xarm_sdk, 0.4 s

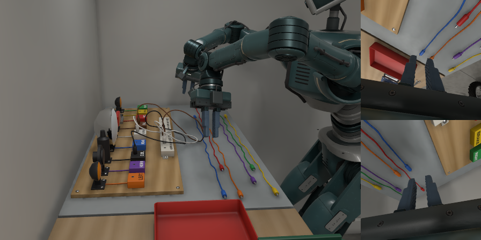R 497 -264 141, 10 -45 -89, 97 -17 19, 18. L 437 255 140, 1 45 -89, -92 -34 -18, 18. Base. Camera 514 1242 494, 1 -95 -30, -100 -1 0
right.set_servo_cartesian([497.0, -263.5, 141.1, 167.8, 24.5, 74.9])
right.set_gripper_position(141)
left.set_servo_cartesian([436.6, 254.8, 140.2, -168.5, 24.4, -65.2])
left.set_gripper_position(141)
base.move(0.0, 0.0, 0.0)

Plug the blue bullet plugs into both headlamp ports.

right.set_servo_cartesian([464.8, -281.0, 111.6, 177.2, 42.6, 90.8])
left.set_servo_cartesian([415.0, 306.0, 111.0, -178.1, 42.7, -82.0])
